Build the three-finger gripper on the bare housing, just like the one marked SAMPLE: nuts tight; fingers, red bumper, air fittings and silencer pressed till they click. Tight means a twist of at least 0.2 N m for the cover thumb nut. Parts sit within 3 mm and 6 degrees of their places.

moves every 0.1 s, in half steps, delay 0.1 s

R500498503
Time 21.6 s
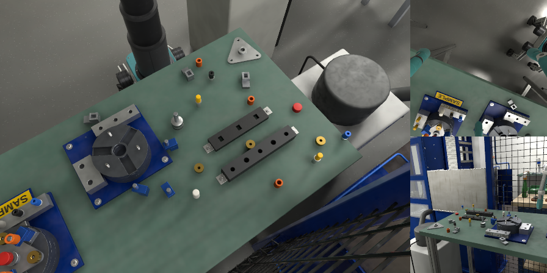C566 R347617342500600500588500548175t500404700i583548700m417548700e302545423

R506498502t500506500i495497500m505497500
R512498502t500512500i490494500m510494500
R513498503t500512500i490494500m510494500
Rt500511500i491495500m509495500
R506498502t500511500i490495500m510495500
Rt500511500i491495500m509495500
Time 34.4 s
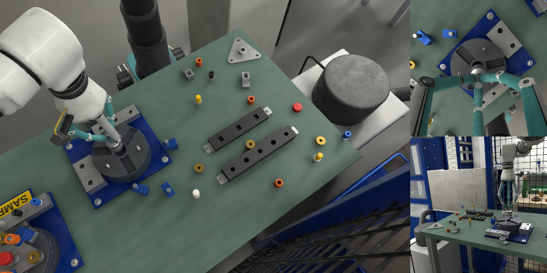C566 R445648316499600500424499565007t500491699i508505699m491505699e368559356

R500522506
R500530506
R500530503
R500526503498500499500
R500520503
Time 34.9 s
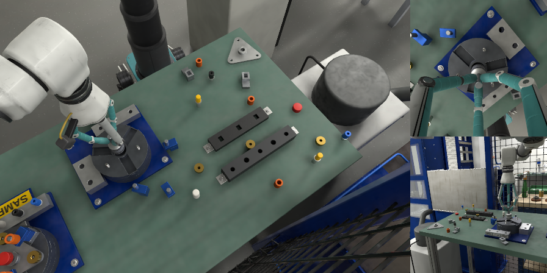C566 R445653316499600500424499565007t500491699i508505699m491505699e368561356

R502516504
R502512504
R502514504
R500516503
R500520503
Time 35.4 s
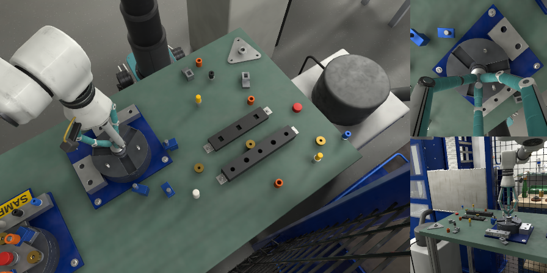C566 R445657317500600500424500565007t500491699i508505699m491505699e368563356

R502524501
R503526503
R502528504
R502520504
R500510503
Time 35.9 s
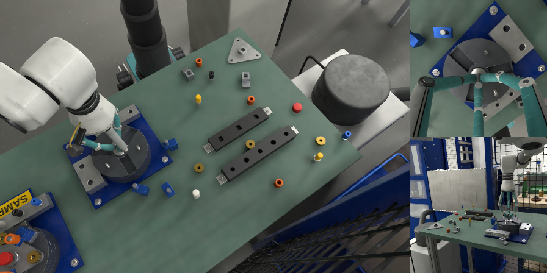C566 R445663316500600500424500565007t500490699i508505699m491505699e369565356

hold
hold
Rt500507498i490494496m510494496
Rt500502499i497498499m504498499
Rt500499500i501500500m499500500
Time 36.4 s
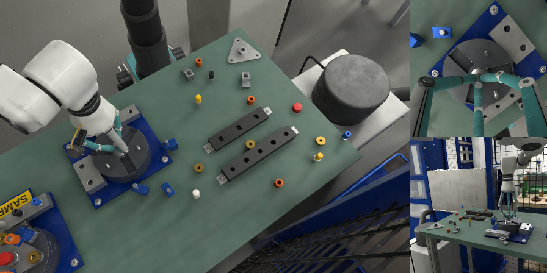C566 R445664316500600500424500565007t500490699i509505699m491505699e369566356

Rt500499500i501501500m499501500
Rt500499500i501501500m498501500
Rt500498500i502501500m498501500
Rt500494500i505503500m495503500
hold
hold
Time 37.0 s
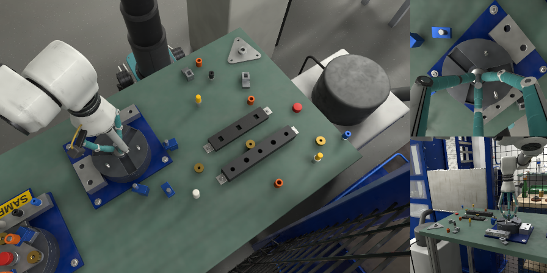C566 R445664316500600500424500565015t500486699i512507699m487507699e369566356

Ri501501500
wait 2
R502476504e498488499
R503454505t500497500i503502500m498502500e497476497
R517432514t500492500i507504500m493504500
R535426530500498500500t500492500i507504500
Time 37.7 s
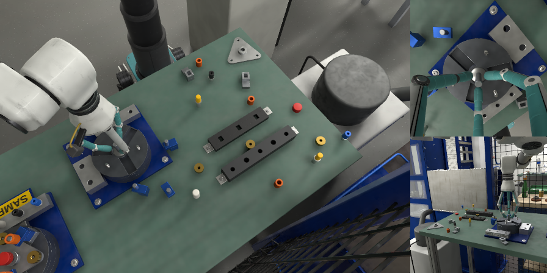C566 R445661316500600500424500565024t500482699i516509699m484509699e369565356

R565440550502496501500
R590462567502492501500
R606490580502492501500
R614506585500492500500
R615516587500492500500
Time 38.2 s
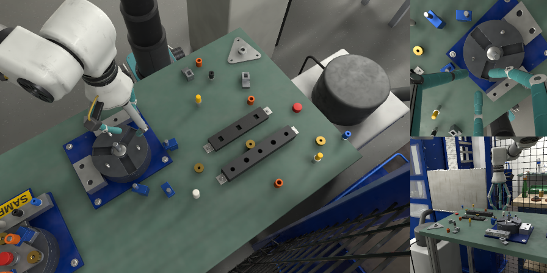C566 R458652326500600500422500563039t500474699i523513699m477513699e375561354

R616518589500492500500
R616520589500490500500
R616520589500490500500e599514498
R616520589e605516503
R616520589498492499500e607514507
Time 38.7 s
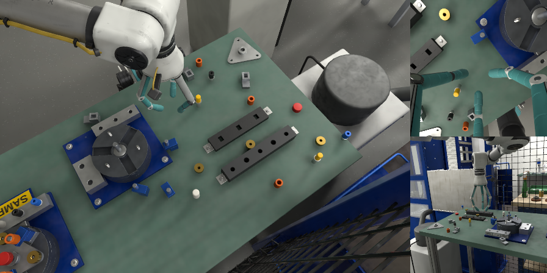C566 R480656343499600500418499558039t500474699i523513699m477513699e395564352

R616520589498492499500
R615522587500490497500
R615520587501490498500
R615520587501492498500
R615520587500492500500
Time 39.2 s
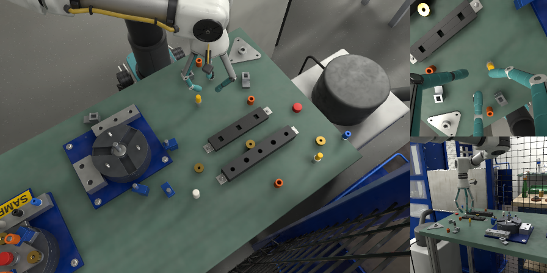C566 R503660360500600500415500553039t500474699i523513699m477513699e417567355

R612524585498492499500
R601532576498492499500
R584538564498492499500
R556546545
R533546529
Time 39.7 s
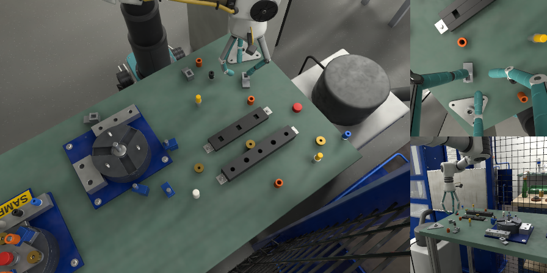C566 R524666376500600500412499548039t500474699i523513699m477513699e439572364

R515534513
hold
hold
R500500503
hold
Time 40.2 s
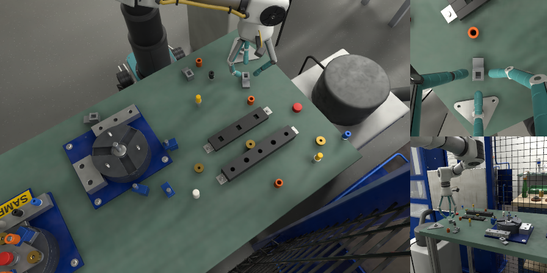C566 R528672379500600500412500547039t500474699i523513699m477513699e443576367

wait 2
R502514501
R501528498500502500500
R501538498
R503536500
R500524503
